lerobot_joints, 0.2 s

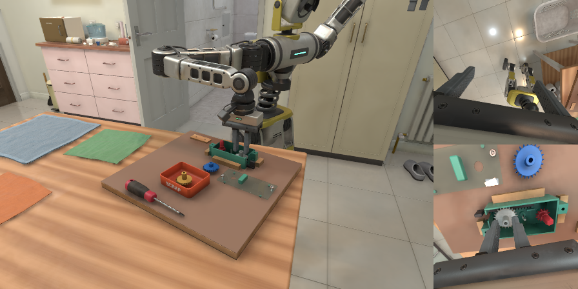R joints 86 114 -89 133 -91 86 -91, 228 -428 998, 0 0 -100, -94 -35 0, 23. L joints -21 147 49 71 139 -114 28, 386 265 1375, 0 0 -100, 0 -100 0, 110. Torso joints 463. Base. Camera 733 -957 1400, -67 57 -47, 65 76 0
{"right_j1.pos": 85.9, "right_j2.pos": 113.6, "right_j3.pos": -89.5, "right_j4.pos": 132.7, "right_j5.pos": -91.0, "right_j6.pos": 86.4, "right_j7.pos": -91.1, "right_grip.pos": 21, "left_j1.pos": -20.5, "left_j2.pos": 146.8, "left_j3.pos": 49.4, "left_j4.pos": 71.1, "left_j5.pos": 138.9, "left_j6.pos": -114.0, "left_j7.pos": 27.6, "left_grip.pos": 100, "t1.pos": 463.1, "forward.pos": 0.0, "left.pos": 0.0, "turn_left.pos": 0.0}

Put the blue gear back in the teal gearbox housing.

{"right_j1.pos": 89.1, "right_j2.pos": 114.9, "right_j3.pos": -88.3, "right_j4.pos": 130.9, "right_j5.pos": -89.1, "right_j6.pos": 90.3, "right_j7.pos": -93.7, "right_grip.pos": 21, "left_j1.pos": -20.5, "left_j2.pos": 146.7, "left_j3.pos": 49.4, "left_j4.pos": 71.3, "left_j5.pos": 138.9, "left_j6.pos": -113.9, "left_j7.pos": 27.7, "left_grip.pos": 100, "t1.pos": 463.7, "forward.pos": -0.1, "left.pos": 0.0, "turn_left.pos": 0.0}
